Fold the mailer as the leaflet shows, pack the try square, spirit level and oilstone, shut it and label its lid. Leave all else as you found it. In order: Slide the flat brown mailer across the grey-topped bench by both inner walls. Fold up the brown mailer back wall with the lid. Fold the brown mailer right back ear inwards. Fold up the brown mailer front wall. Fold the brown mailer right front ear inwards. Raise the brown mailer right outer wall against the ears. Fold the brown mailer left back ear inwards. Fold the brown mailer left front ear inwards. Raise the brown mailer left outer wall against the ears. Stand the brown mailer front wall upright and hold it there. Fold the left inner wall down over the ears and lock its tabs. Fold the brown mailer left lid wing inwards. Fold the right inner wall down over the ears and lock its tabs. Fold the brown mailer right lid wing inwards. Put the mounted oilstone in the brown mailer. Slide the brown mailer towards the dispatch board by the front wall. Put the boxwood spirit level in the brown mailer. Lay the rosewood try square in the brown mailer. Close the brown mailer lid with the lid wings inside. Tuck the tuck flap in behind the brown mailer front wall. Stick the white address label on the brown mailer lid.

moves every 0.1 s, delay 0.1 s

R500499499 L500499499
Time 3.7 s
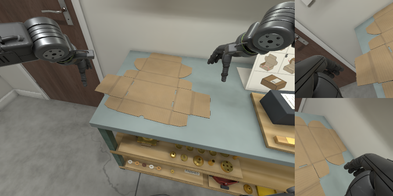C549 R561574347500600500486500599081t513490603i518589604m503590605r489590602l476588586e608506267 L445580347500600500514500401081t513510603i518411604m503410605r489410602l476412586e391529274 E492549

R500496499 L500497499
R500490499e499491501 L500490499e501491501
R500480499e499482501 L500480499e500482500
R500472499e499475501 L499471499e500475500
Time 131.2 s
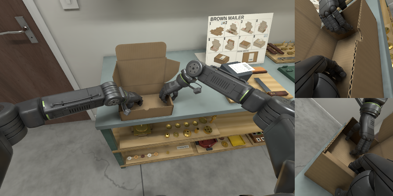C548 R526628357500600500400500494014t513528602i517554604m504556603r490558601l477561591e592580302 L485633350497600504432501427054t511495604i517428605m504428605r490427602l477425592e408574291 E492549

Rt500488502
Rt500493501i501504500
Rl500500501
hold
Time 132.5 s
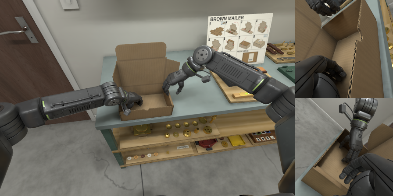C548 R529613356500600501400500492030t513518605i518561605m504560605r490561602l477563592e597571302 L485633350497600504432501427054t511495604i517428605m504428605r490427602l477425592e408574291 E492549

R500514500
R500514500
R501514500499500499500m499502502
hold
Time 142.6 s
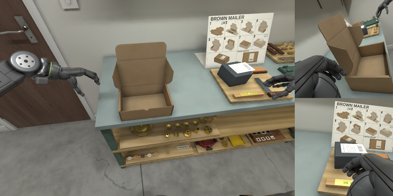C549 R634599346453588510521500598068t513499604i517580605m504580605r490581602l477578591e627540252 L438595349546588487432526432061t512497605i518424605m503424605r490423602l477422591e383565268 E492549

R561502491500510480500 L470495516495503482500
R558503491500509481500 L477497512496502487500
R553502492500508483500 L487498506498501493500
R542502493500506486500
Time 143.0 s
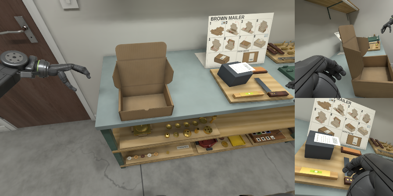C549 R652600344471595514529495595068t513499604i517580605m504580605r490581602l477578591e627539251 L432594353558579482434533432061t512497605i518424605m503424605r490423602l477422591e387568272 E492549

R530502495500505490500
R518501496500503493500
hold
hold
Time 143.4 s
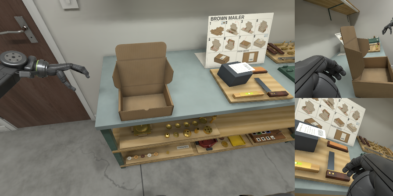C549 R660601343481597515533492594068t513499604i517580605m504580605r490581602l477578591e627540252 L432594353558579482434533432061t512497605i518424605m503424605r490423602l477422591e387568273 E492549

hold
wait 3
R499499498 L498499498
R499498498 L498499497
hold
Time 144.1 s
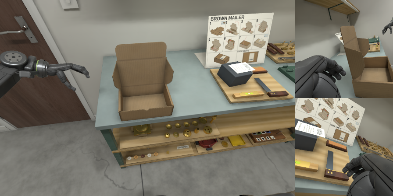C549 R660601343482597515533492594068t513499604i517580605m504580605r490581602l477578591e627540252 L431594352558579482434533432061t512497605i518424605m503424605r490423602l477422591e387568272 E492549

R500498498
hold
hold
hold
B500498502
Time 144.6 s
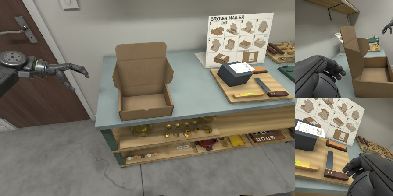C549 R661601343481597515533492594068t513499604i517580605m504580605r490581602l477578591e627540252 L431594352558579482434533432061t512497605i518424605m503424605r490423602l477422591e387568272 E492549

B500491508
B499481516
R501501499 B499470526
L504499499500500500500 B499460534
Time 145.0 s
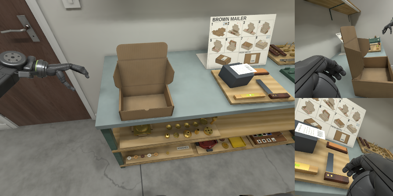C549 R661600343482597515533492594068t513499604i517580605m504580605r490581602l477578591e628540252 L432594352558579482434533432061t512497605i518424605m503424605r490423602l477422591e388568272 E492549

B499452541
B499445547
B499440552
B499437554
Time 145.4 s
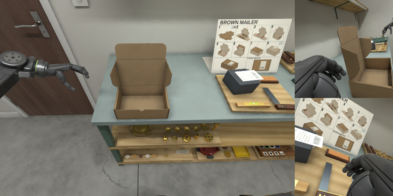C549 R661600343482597515533492594068t513499604i517580605m504580605r490581602l477578591e627540252 L432594352559579482434533432061t512497605i518424605m503424605r490423602l477422591e387568273 E492549

B500437554
B500438554
B500441552
B499445547
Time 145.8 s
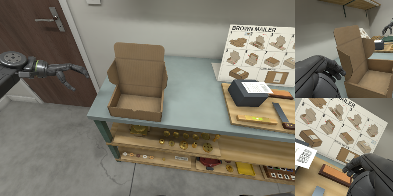C549 R660601343481597515533492594068t513499604i517580605m504580605r490581602l477578591e629540255 L431594352558579482434533432061t512497605i518424605m503424605r490423602l477422591e389568271 E492549

B499452541
B499461534
B499470526
B499480517
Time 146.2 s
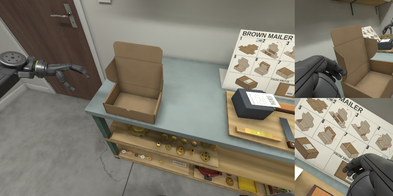C549 R660601343481597515533492594068t513499604i517580605m504580605r490581602l477578591e626539252 L431594352558579482434533432061t512497605i518424605m503424605r490423602l477422591e386568272 E492549

hold
L498499499
hold
hold
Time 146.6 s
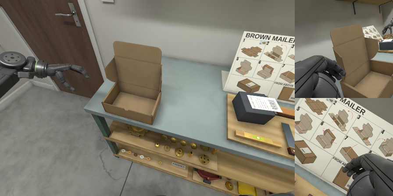C549 R660600343482597515533492594068t513499604i517580605m504580605r490581602l477578591e627539252 L431594352559579482434533432061t512497605i518424605m503424605r490423602l477422591e387568272 E492549

hold
hold
hold
hold
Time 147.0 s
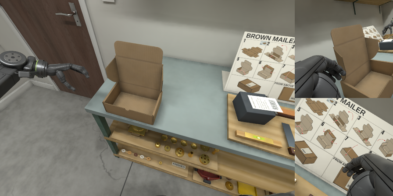C549 R660601343481597515533492594068t513499604i517580605m504580605r490581602l477578591e627540252 L431594352558579482434533432061t512497605i518424605m503424605r490423602l477422591e387568272 E492549

hold
E493499
E471494
E438487
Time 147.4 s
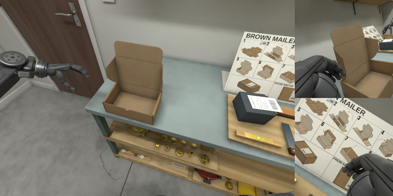C548 R659601345481597514532492595068t513499604i517580605m504580605r490581602l477578591e627540253 L430594351559579483435533431061t512497605i518424605m503424605r490423602l477422591e387568271 E492549

E408481
E394478
E400480
E427485
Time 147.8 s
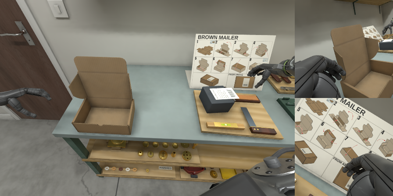C544 R609602392477597507496492600068t513499604i517580605m504580605r490581602l477578591e611541296 L392595318561579504464533413061t512497605i518424605m503424605r490423602l477422591e380570227 E471544

hold
hold
hold
hold
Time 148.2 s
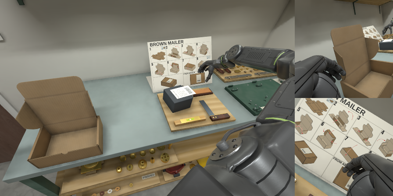C542 R575603410477597502477492597068t513499604i517580605m504580605r490581602l477578591e596542315 L377596295559579516481533407061t512497605i518424605m503424605r490423602l477422591e382571203 E460542

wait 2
R501501498
R509512496501501500500
R516525493
R517540493
